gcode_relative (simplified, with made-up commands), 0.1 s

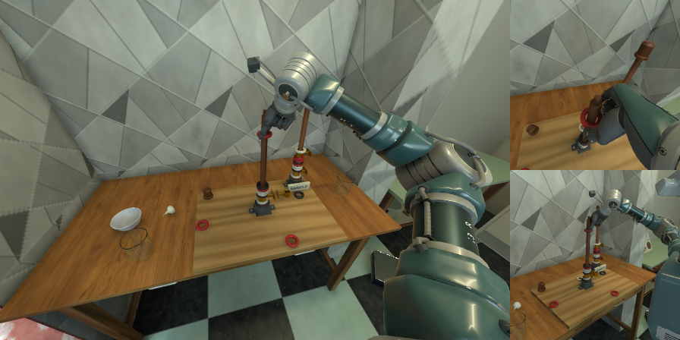R 588 -287 391, 34 29 -90, 66 -75 1, 29, tips 15 16 124, 15 75 125, 6 45 63, -10 42 56, -22 42 51. Base. Head -25 35. Camera 133 -41 609, 74 -34 -58, -42 -91 0

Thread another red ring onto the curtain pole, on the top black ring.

G91 G1 X-0.8 Y0.1 Z-22.8 A0.0 B0.0 C0.0 S14.2
